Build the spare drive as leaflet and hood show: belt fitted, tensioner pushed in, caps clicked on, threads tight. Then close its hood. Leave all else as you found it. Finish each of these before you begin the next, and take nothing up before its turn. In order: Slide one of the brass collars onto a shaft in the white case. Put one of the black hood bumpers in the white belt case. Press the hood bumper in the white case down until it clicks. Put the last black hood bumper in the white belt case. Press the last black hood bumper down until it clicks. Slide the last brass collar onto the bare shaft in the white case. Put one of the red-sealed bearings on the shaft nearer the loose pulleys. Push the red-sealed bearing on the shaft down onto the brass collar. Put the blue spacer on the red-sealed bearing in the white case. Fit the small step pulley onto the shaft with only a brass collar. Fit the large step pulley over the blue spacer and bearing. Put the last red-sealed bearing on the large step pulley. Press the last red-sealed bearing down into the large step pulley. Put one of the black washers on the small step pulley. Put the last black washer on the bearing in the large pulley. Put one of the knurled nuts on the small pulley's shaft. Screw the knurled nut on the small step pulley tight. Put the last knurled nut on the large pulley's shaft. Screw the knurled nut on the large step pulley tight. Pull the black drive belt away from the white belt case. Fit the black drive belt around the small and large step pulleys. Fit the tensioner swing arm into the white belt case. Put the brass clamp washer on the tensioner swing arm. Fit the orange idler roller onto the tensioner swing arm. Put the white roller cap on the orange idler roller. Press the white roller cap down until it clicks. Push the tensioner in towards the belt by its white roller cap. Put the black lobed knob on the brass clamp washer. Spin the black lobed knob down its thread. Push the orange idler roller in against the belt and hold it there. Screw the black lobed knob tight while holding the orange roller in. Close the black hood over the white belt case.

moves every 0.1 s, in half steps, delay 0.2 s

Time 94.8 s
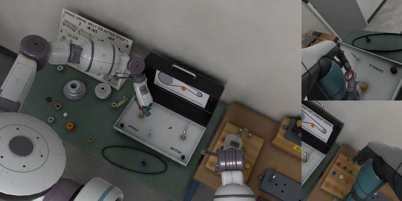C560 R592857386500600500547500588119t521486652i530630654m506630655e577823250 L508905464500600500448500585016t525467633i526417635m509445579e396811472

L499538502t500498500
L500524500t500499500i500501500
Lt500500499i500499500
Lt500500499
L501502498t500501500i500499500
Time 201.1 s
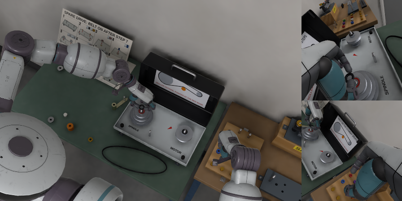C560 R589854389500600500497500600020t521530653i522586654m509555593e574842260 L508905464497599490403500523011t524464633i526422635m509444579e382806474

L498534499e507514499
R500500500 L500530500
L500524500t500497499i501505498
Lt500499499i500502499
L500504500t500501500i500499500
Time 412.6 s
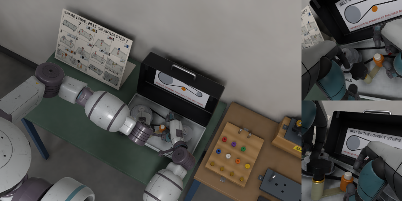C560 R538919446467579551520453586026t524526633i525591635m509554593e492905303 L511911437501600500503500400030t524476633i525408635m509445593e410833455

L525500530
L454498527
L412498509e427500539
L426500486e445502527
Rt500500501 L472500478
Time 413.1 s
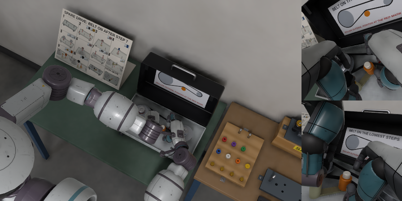C560 R539920446467579551521453586026t524526632i525591635m509554593e492905303 L519912439500600500503500400032t527478634i525408635m509445593e416833452

L543502475
L586502492
L574500515e554492475
L525500528
L454498528
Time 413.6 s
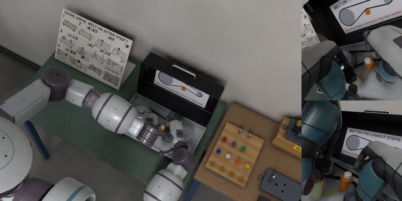C560 R539920446467579551520453586027t524525634i525591635m509554593e492905303 L522912436500600500503500400030t524476633i524407635m509445593e416834451

L412498509e427500539
L426500485e448502526
L473500476
Rt501500500 L545502475
L586504492
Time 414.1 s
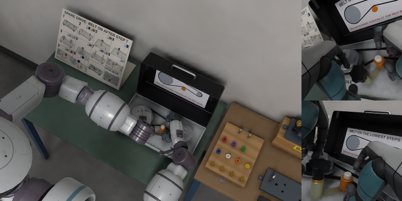C560 R539919446467579551520453586026t524526634i525591635m509554593e492905303 L512912439500600500503500400030t524477633i525408635m509445593e410833455

L572502515e552492474
Rt500501499 L523500529
L455496529
L412498509
L426500486e445504527
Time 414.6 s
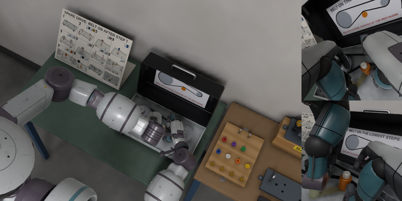C560 R540920446467579551521453586026t524526633i525591635m509554593e492905303 L524912438499600500503500400030t524476633i524408635m509445593e419833450

L471502477e487502505
L545502475e544500477
L586504490e570498462
L574500515
L525498530
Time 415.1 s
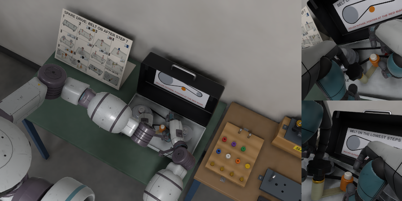C560 R538919446467579551520453586026t525526633i525591635m509554593e492905303 L516912436500600500503500400030t524476633i524406636m509445593e412834454

L454500528
Rt500500501 L410498513e427500541
Rt500499501 L426500502
L465500507
hold
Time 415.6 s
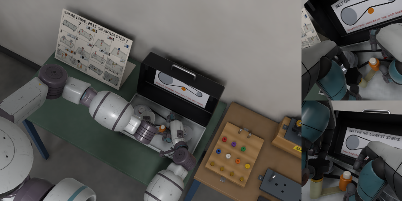C560 R539920446467579551520453586026t524526633i525591635m509554593e492905303 L513912439500600500503500400031t525477634i525408635m509445593e412834454

L503502499
hold
hold
hold
Rt500501500 L500500485
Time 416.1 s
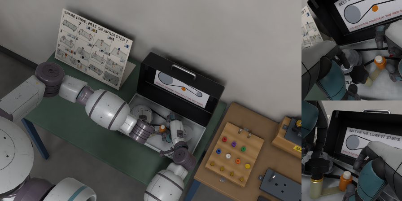C560 R539920446467579551520453586027t524525634i525591635m509554593e492905303 L512912440500600500503500400029t524476633i525408635m509445593e409833456

Rt500501499 L509500469
L548502472
L583500493e571496464
L570500518e554488475
L526500530
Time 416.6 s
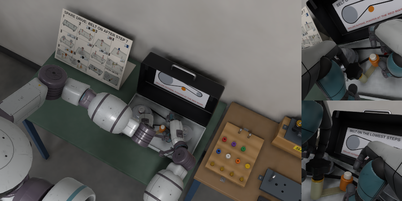C560 R539919446467579551520453586027t524525633i525591635m509554593e492905303 L517912436500600500503500400030t524476633i524406635m509445593e412835453

L456500527
Rt499501500 L414498510
L424500486e445504527
L471502477e489502506
L545502475e543500479
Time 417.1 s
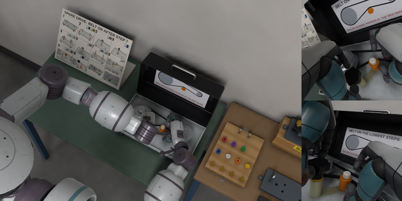C560 R539920446467579551521453586026t524526633i525591635m509554593e492905303 L513912439500600500503500400031t525477634i525408635m509445593e412834454

L587504493e570500462
Rt501500500 L574500515e552494474
L523498529e510492498
L453500526e456496527
L411496511e427500539
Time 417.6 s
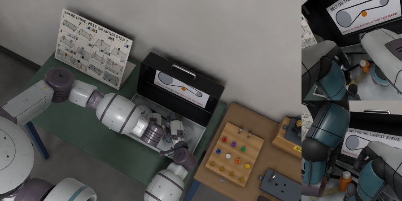C560 R539920446467579551521453586026t524526633i525591635m509554593e492905303 L524913438499600500503500400030t524476633i524408635m509445593e419834450

L426498485e446504525
L473500476
L545502475
L587504493
L574502515e554492475
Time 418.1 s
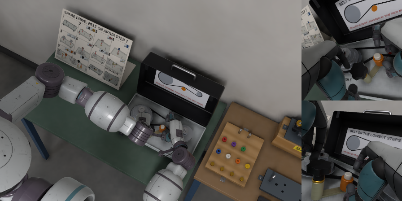C560 R538919446467579551520453586026t524526633i525591635m509554593e492905303 L512912436501600500503500400030t524476633i525408635m509445593e410834455

L523500529
L454498528
L416498510
L448500496
L505500493e509496495
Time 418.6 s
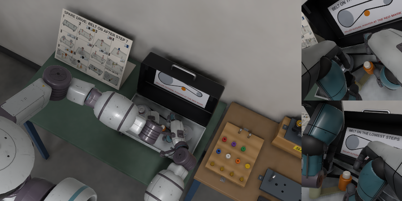C560 R539920446467579551521453586026t524526633i525591635m509554593e493905303 L519912439500600500503500400032t528479634i525408635m509445593e416833452

L532500490t499498499
L522500494
hold
hold
Lt501500500
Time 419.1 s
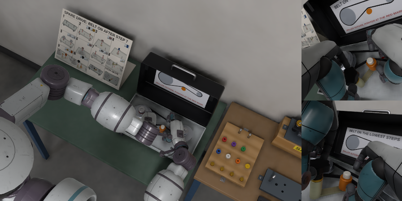C560 R539920446467579551521453586026t525526633i525591635m509554593e492905303 L518913438500600500503500400029t523476633i525408635m509445593e414833453

hold
Lt500501501
L503502499
hold
hold
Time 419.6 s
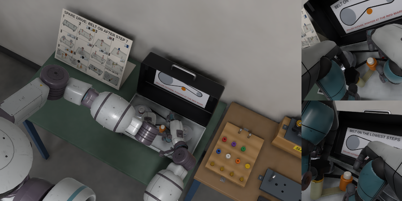C560 R539919446467579551520453586026t524526633i525591635m509554593e492905303 L517912438500600500503500400029t524476633i525408635m509445593e414834453

hold
hold
L502500501500524500500
L501500503500544500500
L499500502500538500500
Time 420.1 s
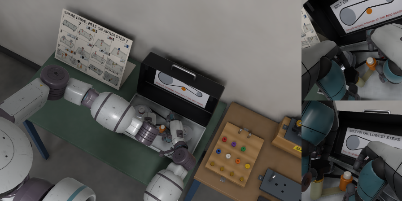C560 R539919446467579551520453586026t525526633i525591635m509554593e492905303 L518912438500600500503500400030t524477634i525408635m509445593e414834452

L500498500
hold
hold
Lt500498500i500501500
Lt500495500i500505500
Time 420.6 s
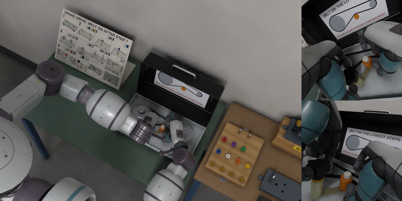C560 R539919446467579551520453586026t524526633i525591635m509554593e492905303 L518912438500600500481500402030t524477634i525408635m509445593e410831456

Lt500492499i501505500
Lt500495499i501505500
Li501504498
Lt501486495i502515494m500501497
Lt502476491i504524489m500501496
Rt501500500 Lt503473489i505526487
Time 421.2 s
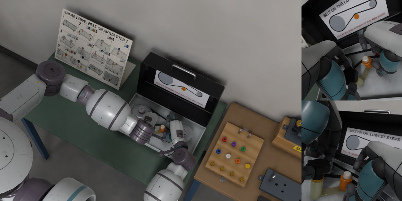C560 R539920446467579551520453586026t524526633i525591635m509554593e492905303 L518912438500600500481500402024t524472634i525412635m509445592e410831456

Lt503472489i505527487m500500496
Li505526488m500500496
Lm500500496
Lm500500496
hold
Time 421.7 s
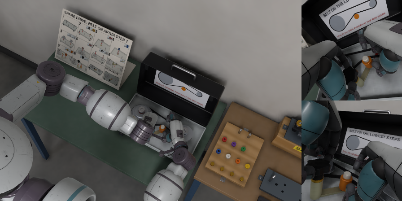C560 R539919446467579551520453586026t525526633i525591635m509554593e492905303 L518912438500600500481500402021t524471633i525413634m509446586e410831456

Lm500500496
Rt499500500
L502498501500516500500e491484511
L501498503500546500500m500499498
L501498503500568500500e451460536
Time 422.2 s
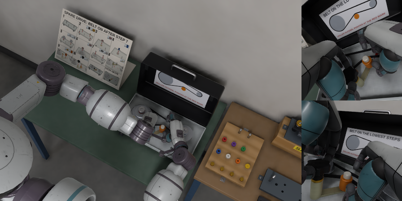C560 R539919446467579551520453586026t525526633i525591635m509554593e492905303 L518912438500600500481500402021t524470633i526413635m509446580e410831456

L503498503498578499500
L501498503498562499500e456464527
Rt501500500 L501498503499534497500
hold
L502498501498502499500
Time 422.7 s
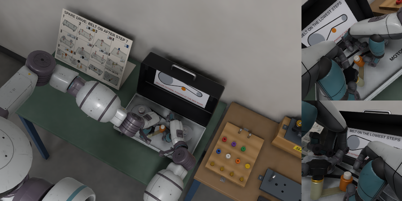C560 R539919446467579551520453586027t524526633i525591635m509554593e492905303 L518912438499600501435500424021t524470633i526413635m509445579e401823463

hold
hold
L502498501500530500500
L504498502500560500500e470466520
L504498502498576499500
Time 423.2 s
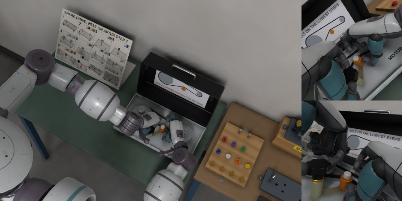C560 R539920446467579551520453586027t524525633i525591635m509554593e492905303 L518912438500600500433500425021t524470633i526413635m509445579e400822463

L504498502498574499500e480446518
L504498502498548499500
L502498501498520499500
hold
hold
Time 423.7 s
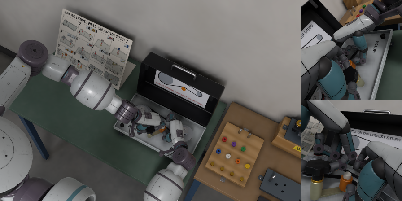C560 R539919446467579551520453586027t524525633i525591635m509554593e492905303 L518912438500600501405500469021t524471633i526413635m509445579e395812467

hold
L503498499500522500500
Rt501501500 L503500499500544500500e516448504
L503500497500556500500
L503500497498556499500
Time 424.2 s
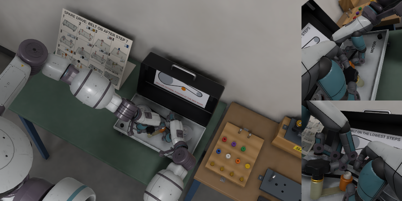C560 R539920446467579551520453586027t525525633i525591635m509554593e492905303 L518912438500600501402500479021t524470633i526413635m509445579e394811468

Rt500501500 L504498500498540499500
hold
hold
hold
Lt503476491i503523490m500499500
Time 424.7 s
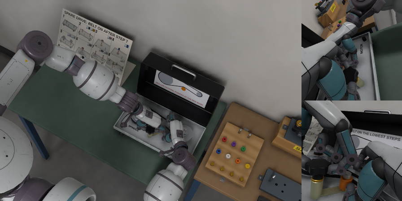C560 R539920446467579551520453586026t525526633i525591635m509554593e492905303 L519913438500600500401500511021t524471633i526413635m509445579e401796467

Lt501490497i501510497
Lt500501500i501500500m500501500
Li501500500m500501500
Li501499500
Lt500500499i500500499
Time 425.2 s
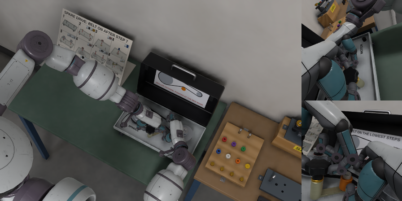C560 R539919446467579551520453586026t525526634i525591635m509554593e492905303 L519912438500600500401500511024t524473634i526412635m509445579e402796467

Rt499500499 Lt500502499i500498499
Lt499504501i499497500
Li499497500
hold
Li500499500m500500501
Lt501499499i500499500m500501507
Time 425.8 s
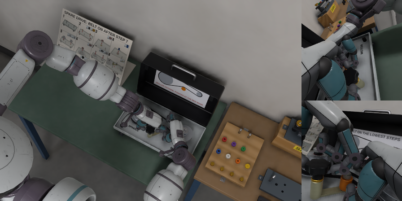C560 R539920446467579551520453586027t524526633i525591635m509554593e492905303 L519912438500600500401500511029t524477634i525409635m509445579e402795467

Lm500502509
Lt500499499m500501509
Li499500500m499499507
Rt501501501
L498500499500492500500m500499503
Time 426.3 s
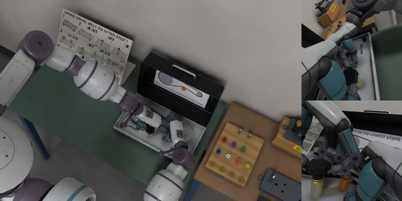C560 R539920446467579551520453586026t524526633i525591635m509554593e492905303 L519912438500600500401500511029t524476634i525408635m509447586e402795467

L499502497499472502500e462566508
L498502499499454502500
L497500501500444500500
L500496504503430499500
L500500500503412499500e501582483
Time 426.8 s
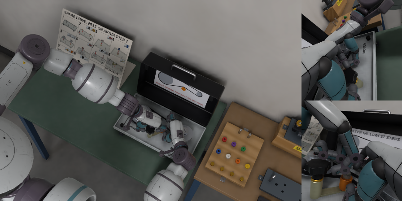C560 R539920446467579551520453586026t525526634i525591635m509554593e492905303 L519913437499600499400499499029t524476634i524408635m509446592e396806468

Rt500501499 L501500498503402499500
L501498498503400499500e549562466
L501500498502400501500
L502500496503400503500e577550454
L500502496503400503500
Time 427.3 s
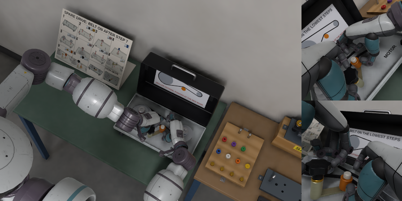C560 R539919446467579551520453586026t525526633i525591635m509554593e492905303 L518912438500600499430499429029t524476634i524408635m509446593e397825464

L502502496503400503500e588534445
L502500496503400503500e585530440
L503498497503402503500t501500499
Rt499500500 L500504496500430504500
L497506497501468503500
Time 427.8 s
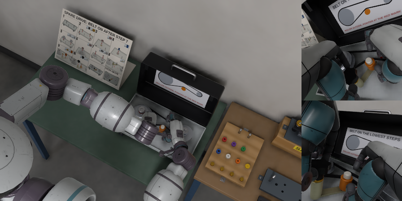C560 R539919446467579551520453586026t525526633i525591635m509554593e492905303 L518912438501600499509499400029t524476634i524408635m509446593e415836451

hold
Lt500500501
hold
Lt500499500i500501500
Rt501500500 Lt500496500i501504500
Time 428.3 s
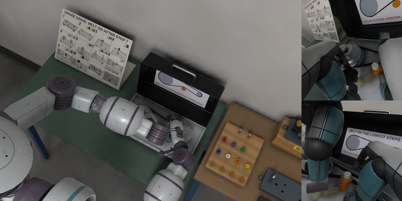C560 R539919446467579551520453586026t524526633i525591635m509554593e492905303 L518913437500600500539500408029t524476633i524408635m509446593e421841445

Lt500492500i501505500
Lt500495500i501505500
Lt500499499i500502499
Lt501489496i502512495m500500498
Lt502478492i504522490m500501496
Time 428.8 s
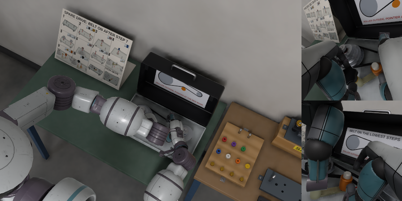C560 R539920446467579551520453586026t524526633i525591635m509554593e492905303 L518913437500600500539500408024t524472634i525411635m509446593e421841445

Lt503473490i505526488
Li504524489m500500496
Lt503472489i504526488m500500496
Lm500500496
Lm500500496
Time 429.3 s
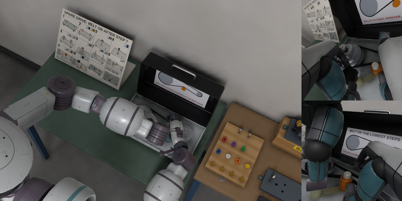C560 R539919446467579551520453586026t524526633i525591635m509554593e492905303 L518913437500600500539500408021t524471633i526413634m509446588e421841445

hold
Lm500500496
L501498503500510500500e496486509
L501498503500538500500e480472528
L500498504500564500500m500499498
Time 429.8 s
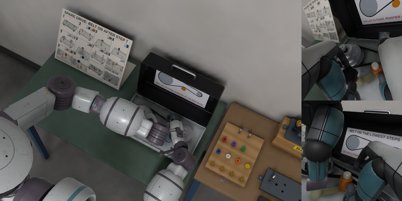C560 R539919446467579551520453586027t525525633i525591635m509554593e492905303 L518913437500600500539500408020t524470633i526413634m509446582e421841445

L500498504498576499500e449458550
L500498504498568499500
L499498502498540499500
Rt500501500
hold
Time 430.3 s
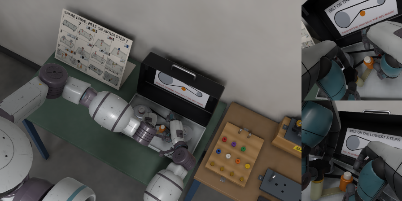C560 R539919446467579551520453586027t525525633i525591635m509554593e492905303 L518913438500600500489500401021t524470633i526413634m509445579e413833454

L502498501500500500500
hold
L502498501500502500500
L501498503500524500500
L503498503500554500500e462468530
L502498505498572499500
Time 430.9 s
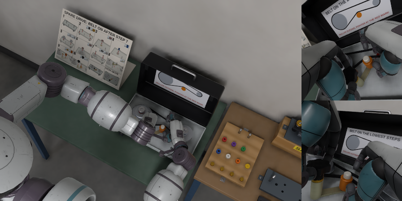C560 R539919446467579551520453586026t525526633i525591635m509554593e492905303 L518913438500600500485500401021t525470633i526413634m509445579e411832455

L502498505498576499500e443456537
L501498503498554499500
L501498503498526499500
hold
hold
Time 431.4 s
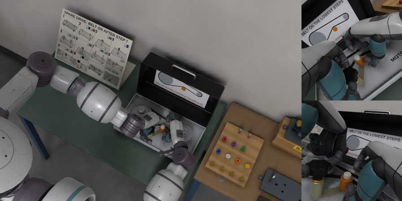C560 R539919446467579551520453586026t525526633i525591635m509554593e492905303 L518913438499600501438500421021t525471633i526413634m509445579e402824462

hold
L504498502500528500500
L504498502500558500500e468464519
L503498503498574499500
L503498503498570499500e475450520
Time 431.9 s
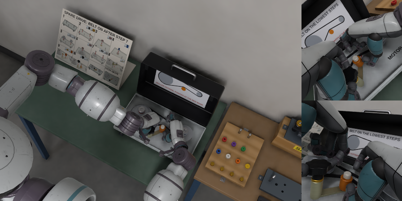C560 R539919446467579551520453586026t525526633i525591635m509554593e492905303 L518913438499600501429500430021t525471633i526413634m509445579e399823463

Rt499500500 L504498502499546497500
L504498502498520499500
hold
hold
L504498500498528499500
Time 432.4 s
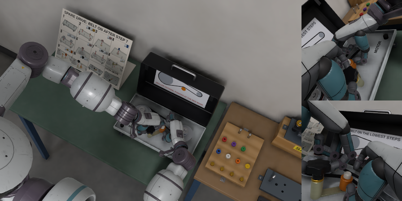C560 R539919446467579551520453586026t524526633i525591635m509554593e492905303 L518913438500600501407500463021t525471633i526413634m509445579e394815467

Rt501500500 L504498500500554500500e510444506
L504498500500564500500
L504498500498560499500
L504498500498544499500
Rt500500499 L504498500498524499500
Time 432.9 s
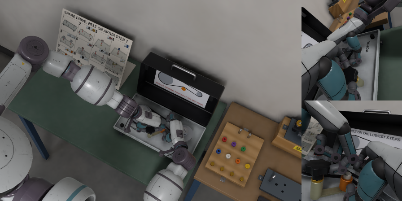C560 R539919446467579551520453586027t524525634i525591635m509554593e492905303 L519913438500600501400500496021t525471633i526413634m509445579e396806468

hold
hold
hold
Lt501479493i503520492m500499500
Lt500492498i501507498
Lt500501500i500501500m500501500
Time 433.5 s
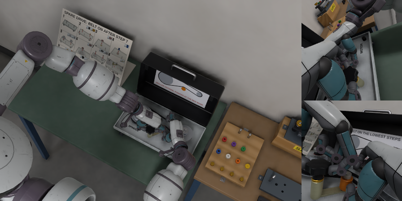C560 R539920446467579551520453586027t524525633i525591635m509554593e492905303 L519913438500600500401500511021t526471633i526413635m509445579e401797467

Li500499500m500501500
Rt501501501 Lt500500499
Lt500500499i500500499
Rt500501501 Lt500502499i500498499
Lt500504500i500496499
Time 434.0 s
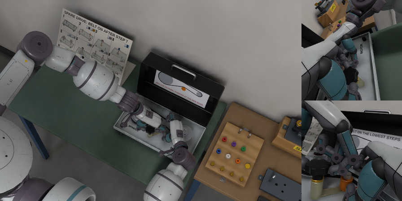C560 R539920446467579551520453586027t525525633i525591635m509554593e492905303 L519913438500600500401500511024t526473634i525412635m509445579e401797467

hold
L500500500t499502501i500499500
Lt500500501
Lt499499500i499500501m500501506
Rt500501499 Lt499499499m500500507
Lm500500508
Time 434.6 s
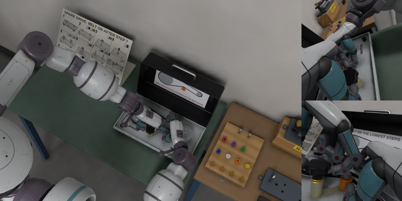C560 R539920446467579551520453586027t525525634i525591635m509554593e492905303 L519913438500600500401500511030t526477634i525408634m509445579e401797467

Lm500500508
Lm500500506
Lm500500504
hold
hold
